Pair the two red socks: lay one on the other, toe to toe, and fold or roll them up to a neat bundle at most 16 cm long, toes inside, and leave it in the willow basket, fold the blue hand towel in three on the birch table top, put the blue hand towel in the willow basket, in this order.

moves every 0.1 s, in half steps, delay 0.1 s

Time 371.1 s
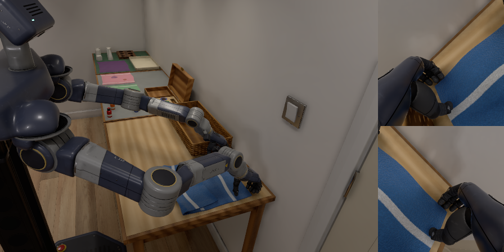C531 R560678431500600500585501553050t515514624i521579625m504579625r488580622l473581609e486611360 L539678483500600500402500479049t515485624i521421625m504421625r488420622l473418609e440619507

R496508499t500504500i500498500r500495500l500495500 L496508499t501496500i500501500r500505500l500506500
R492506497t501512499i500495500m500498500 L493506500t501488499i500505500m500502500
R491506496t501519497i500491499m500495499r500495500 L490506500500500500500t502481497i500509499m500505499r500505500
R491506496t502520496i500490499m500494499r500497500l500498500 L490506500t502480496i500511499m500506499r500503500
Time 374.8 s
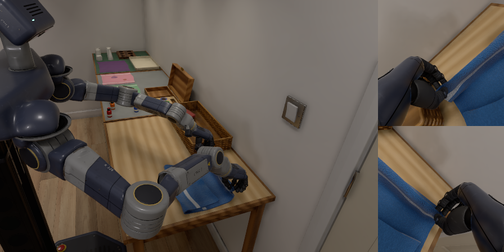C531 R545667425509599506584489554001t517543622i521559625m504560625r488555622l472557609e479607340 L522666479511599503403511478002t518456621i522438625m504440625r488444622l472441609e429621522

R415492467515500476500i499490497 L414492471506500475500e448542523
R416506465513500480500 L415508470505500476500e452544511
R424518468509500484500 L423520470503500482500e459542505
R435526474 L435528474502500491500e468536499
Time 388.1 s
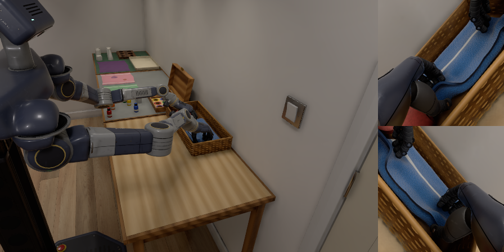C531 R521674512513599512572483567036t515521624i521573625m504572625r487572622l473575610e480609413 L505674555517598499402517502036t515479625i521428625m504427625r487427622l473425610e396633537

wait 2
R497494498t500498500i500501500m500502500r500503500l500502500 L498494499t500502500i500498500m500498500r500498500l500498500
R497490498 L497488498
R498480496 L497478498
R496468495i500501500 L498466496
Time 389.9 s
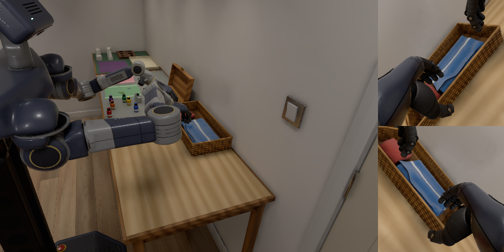C531 R490643500509599508573488568059t515510624i521584625m504584625r487585622l473586609e486589401 L474643543512599501401512502060t515491625i521416625m504416625r487416622l473414609e373626543

R436484475496500505500 L437482474498500506500
R458490483 L459488482
R479494492 L480494490
hold
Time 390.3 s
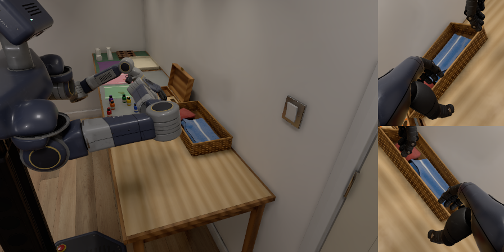C531 R478640495507600506573491568059t515510624i521584625m504584625r487585622l473586609e486586401 L461640538509600500400509502060t515491625i521416625m504416625r487416622l472413609e363627541

hold
hold
hold
hold
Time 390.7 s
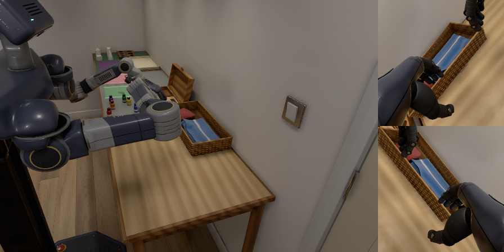C531 R477640496507600506573491568059t515510624i521584625m504584625r487585622l473586609e486586401 L461640538509600500400509502060t515491625i521416625m504416625r487416622l472413609e362627541

hold
hold
hold
hold
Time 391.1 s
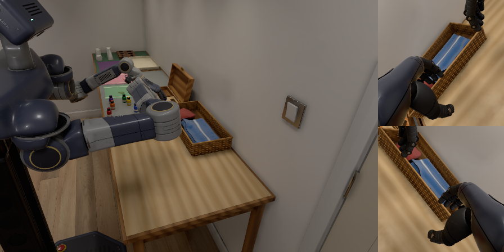C531 R477640496507600506573491568059t515510624i521584625m504584625r487585622l473586609e486586401 L461640538509600500400509502060t515491625i521416625m504416625r487416622l472413609e362627541

hold
hold
hold
hold
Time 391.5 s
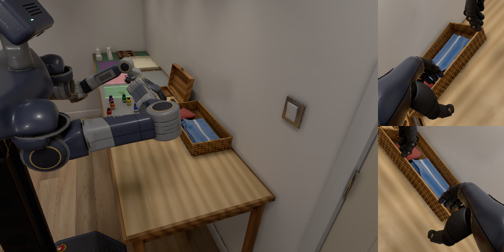C531 R477640496507600506573491568059t515510624i521584625m504584625r487585622l473586609e486586401 L461640538509600500400509502060t515491625i521416625m504416625r487416622l472413609e362627541

done
